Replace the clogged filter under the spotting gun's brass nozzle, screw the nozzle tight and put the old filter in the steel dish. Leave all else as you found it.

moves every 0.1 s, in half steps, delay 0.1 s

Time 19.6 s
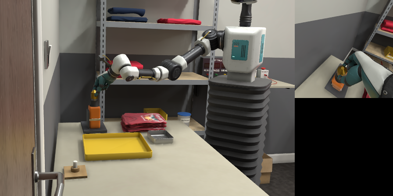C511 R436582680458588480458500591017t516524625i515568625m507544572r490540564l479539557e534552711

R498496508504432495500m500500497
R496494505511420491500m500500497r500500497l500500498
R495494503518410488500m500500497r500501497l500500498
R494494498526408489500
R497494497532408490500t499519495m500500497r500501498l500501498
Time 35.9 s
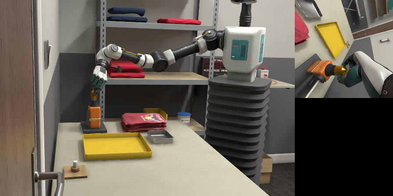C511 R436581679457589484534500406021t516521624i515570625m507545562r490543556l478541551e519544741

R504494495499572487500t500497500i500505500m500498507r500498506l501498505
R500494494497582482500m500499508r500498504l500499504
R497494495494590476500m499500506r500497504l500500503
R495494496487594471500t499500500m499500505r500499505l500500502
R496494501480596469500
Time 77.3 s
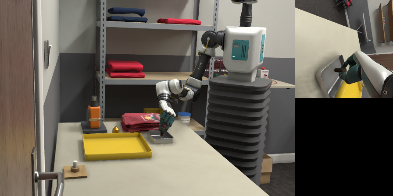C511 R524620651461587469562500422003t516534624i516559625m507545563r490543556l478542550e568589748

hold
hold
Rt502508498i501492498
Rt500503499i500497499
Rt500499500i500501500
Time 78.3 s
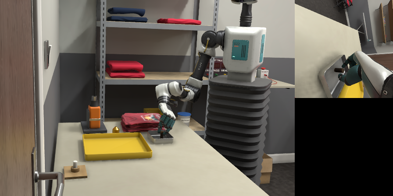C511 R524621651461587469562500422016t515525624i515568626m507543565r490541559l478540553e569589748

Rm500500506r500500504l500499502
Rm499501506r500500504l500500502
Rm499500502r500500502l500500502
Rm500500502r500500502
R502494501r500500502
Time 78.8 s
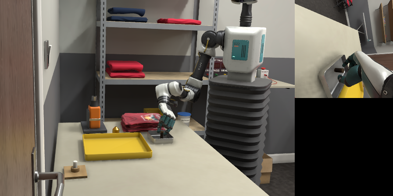C511 R524621651461587469562500422017t515524624i515570626m506543573r490541564l478540557e569589748

R502476501l501500502
R498454501500502500500r500499501
R477436508500512500500
R452430515500524500500
R434432521500532500500
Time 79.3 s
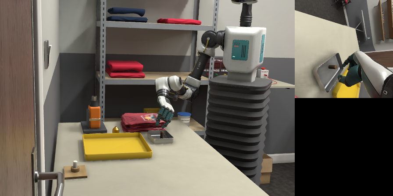C511 R520611653459587471557500418017t515524624i515570626m507543574r490540566l479539559e565588749

R424434526500534500500
R421440528500534500500
R420440527500534500500
R420442527500534500500
R420442527500534500500
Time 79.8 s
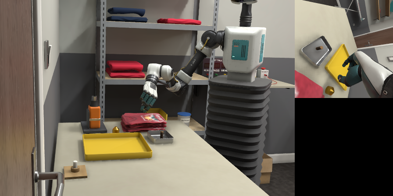C511 R498594661453587486528500404017t515524624i515570626m507543574r490540566l479540559e549580754

R420444527500534500500
R417444528500534500500
R417446528502534501500
R417446528501534502500
R421448528499532502500
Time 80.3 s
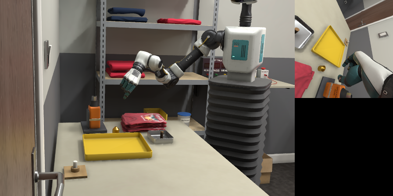C511 R474580669452588502496500400017t515524624i515570626m507543574r490540566l479540559e535569754

R429452524500530500500
R443460519500524500500
R458472515499518502500
R479484509501510502500
R497492503
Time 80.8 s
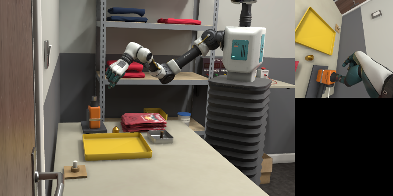C511 R457570675453588512473499404017t515524624i515570626m507543574r490540566l479540559e529562749

hold
hold
hold
hold
B501501500
B504503501
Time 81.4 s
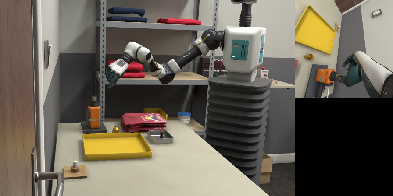C511 R457570675453587513473500404017t515524624i515570626m507543574r490540566l479540559e528562748

B509505503
B514508504
B519511505
B523514506
B527517508
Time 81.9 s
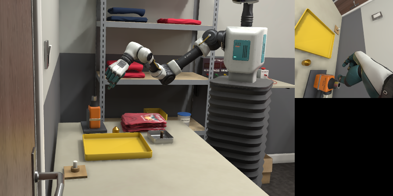C511 R459570665453587512475500403017t515524624i515570626m507543574r490540566l479540559e529562740

B532520509
B535522509
B537523510
B541525511
B544527512
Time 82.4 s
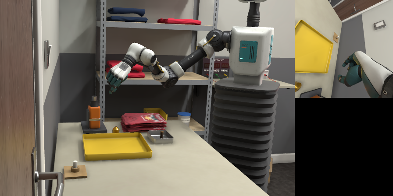C511 R464570633453587510478500402017t515524624i515570626m507543574r490540566l479540559e531562709

B546528513
B548529513
R502496499 B549531513
B549531514
B550531514
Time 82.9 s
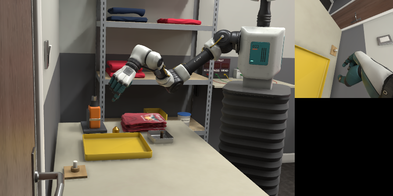C511 R472570597452587508483500401017t515524624i515570626m507543574r490540566l479540559e535562681

B550531514
B549531513
B548529513
B546528513
B544528512
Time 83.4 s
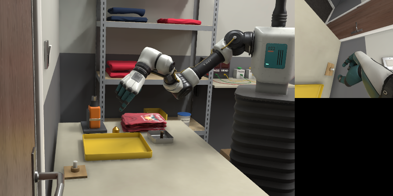C511 R483570553452587506489500401017t515524624i515570626m507543574r490540566l479540559e542562637

B543527512
B539524511
B537523510
B533520509
B529518508
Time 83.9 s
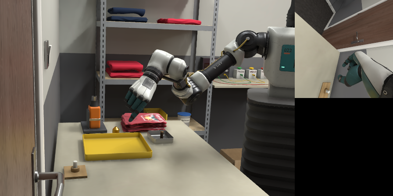C511 R494570522451587504493500400017t515524624i515570626m507543574r490540566l479540559e549562608

B526516507
B521513506
B516510504
B512507503
B507504502
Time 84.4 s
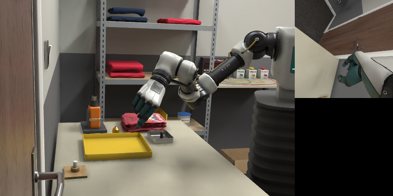C511 R499570507451587503494500400017t515524624i515570626m507543574r490540566l479540559e552562596

hold
hold
hold
hold
hold
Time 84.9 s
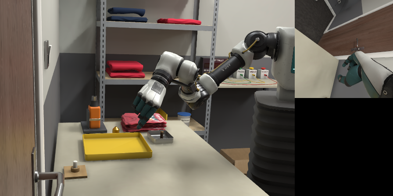C511 R499570506451587502495500400017t515524624i515570626m507543574r490540566l479540559e553562593

R502498499
R502506501e497508503
R501522502e495522505
R503538503e495536505
R504546501e496542505
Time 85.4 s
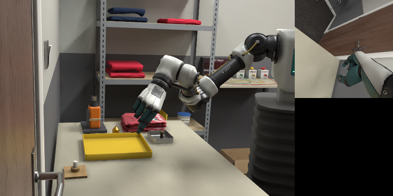C511 R499574506452587503495500400017t515524624i515570626m507543574r490540566l479540559e553564593

R502544501e495542505
R502540501500500500500e493540504
R502538501e493538504
R502532501e490536506
R503532503e490536506
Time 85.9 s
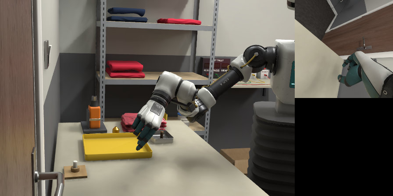C511 R499588506452587503495500400017t515524624i515570626m507543574r490540566l479540559e552576594

R504536501e490536507
R502532501e490534507
R501518502e484528506
hold
hold
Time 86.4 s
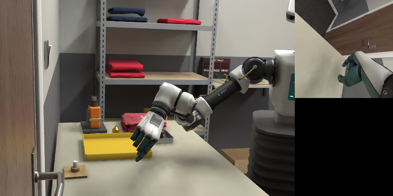C511 R499597506452588503495500400017t515524624i515570626m507543574r490540566l479540559e549587595

hold
hold
hold
R474504520499506502500
R443508538499510502500
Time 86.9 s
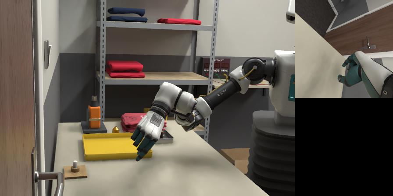C511 R497596507451587504493500400017t515524624i515570626m507543574r490540566l479540559e548585597

R425512552499514502500
R418514556499516502500
R415516557499516502500
R413516558499516502500
R413518558499518502500
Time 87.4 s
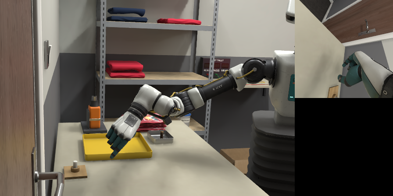C511 R476601521451587510480500402017t515524624i515570626m507543574r490540566l479540559e541576607

R413518558501518502500
R415520557501516502500
R418522556499516502500
R421524552499516502500
R426526548501514502500
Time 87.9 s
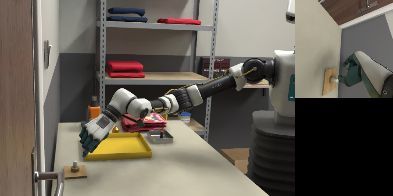C511 R451607537453586518464500407017t515524624i515570626m507543574r490540566l479540559e540572607

R446530537501512502500
R466528524501510502500
R486516513
hold
hold
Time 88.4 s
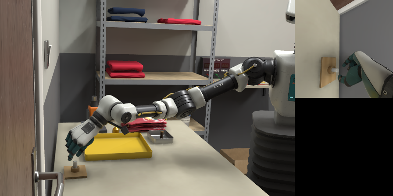C511 R439614544454586522457500410017t515524624i515570626m507543574r490540566l479540559e541573595

hold
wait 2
R506494502
R507494504
hold
hold
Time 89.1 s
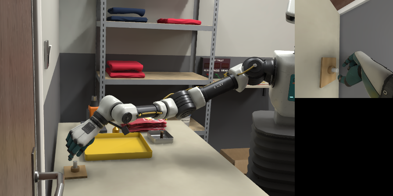C511 R440614544454586522457500410017t515524624i515570626m507543574r490540566l479540559e541573596

hold
R506510502
R508522500
R506524500
R506520502
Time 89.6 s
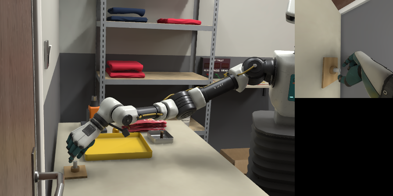C511 R440617544454586522457500410017t515524624i515570626m507543574r490540566l479540559e541574595

R506510502
hold
hold
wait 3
R503494505
hold
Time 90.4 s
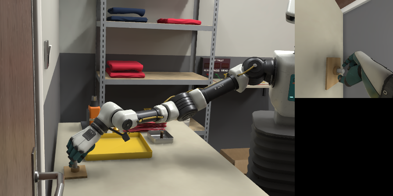C511 R440620544454586522457500410017t515524624i515570626m507543574r490540566l479540559e542575594

hold
hold
Rt500511500i501488500
Rt500512500
Rt500504500i500495499
Rt500506499i500493498m500500499r500500499l500500499
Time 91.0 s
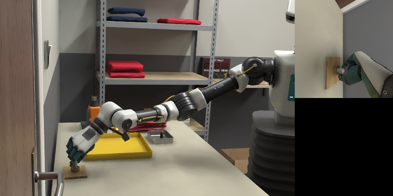C511 R440620544454586522457500410004t515532625i516560626m507543574r490540566l479540559e542575594

Rt501509497i501490496m500500497r500500497l500500497
Rt501512497i502488497
Ri502490497m500500497r500500497
Rm500500497r500500497l501501498
Rm500500497l501501498
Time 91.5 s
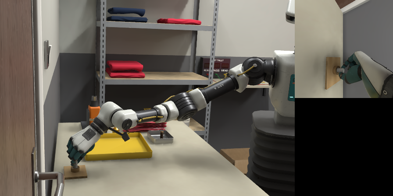C511 R440620544454586522457500410002t515533624i516559625m507543570r490540563l479540556e542575594

Rm500500497r500500497l501501498
Ri501490496m500500497r500500497l500500498
R506484502
R506464502m500500497r500501497l500500498
R512442495
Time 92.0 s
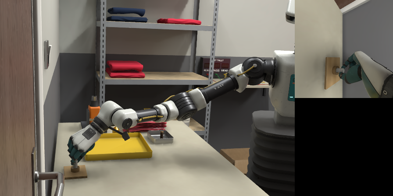C511 R440617544454586522457500410002t515533624i516559625m507543566r490540558l479540553e541574595

R525426484
R536418475m500501498r499501499l500501499
R542418468
R546420463
R549422460m500501500r500502499
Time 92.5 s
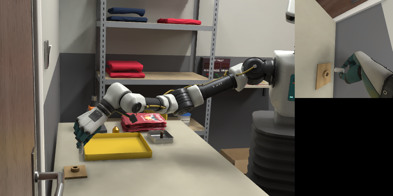C511 R449597536453586522457500410003t515533624i516559625m507544563r490541556l478542551e539571600

R549422460
R549426460500500500500
R546428461
R543434464
R538444469
